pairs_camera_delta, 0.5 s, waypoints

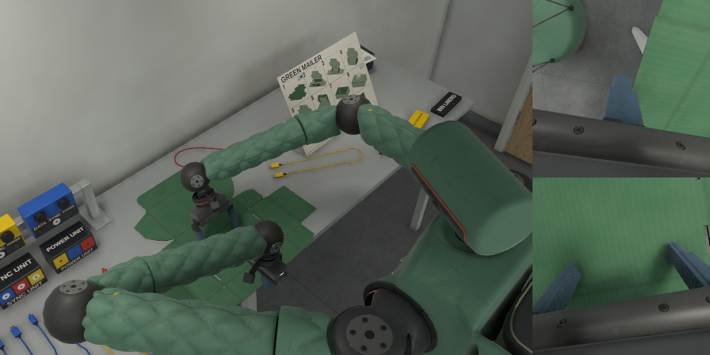R -136 177 1629, 33 86 39, -71 50 -50, 110. L 1 297 1496, 0 70 71, -70 -51 50, 0. Base. Camera 1296, 0 -71 -71

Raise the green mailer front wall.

R: position x=+4 y=+2 z=+10 rotation rx=+0.3 ry=+0.5 rz=+0.2 grip=+1 | L: position x=-2 y=+4 z=+19 rotation rx=-0.1 ry=+0.0 rz=+0.0 grip=+1 | base forward=+0 left=+0 turn_left=+0.0
